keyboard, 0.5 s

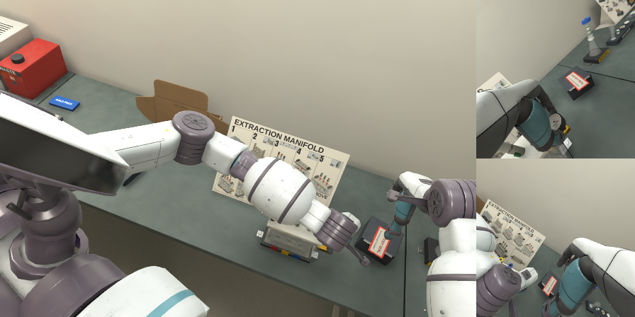R 439 646 414, 0 100 0, 34 0 94, 59, tips 22 3 153, 21 113 155, 9 54 93. L 412 929 478, 1 100 2, -64 3 -77, 21, tips 21 -29 153, 22 -86 155, 9 -56 79. Camera 1063, 8 76 65, 99 -11 0

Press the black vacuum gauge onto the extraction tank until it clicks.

R> x1 L> d3 f5 w5 q1 x15
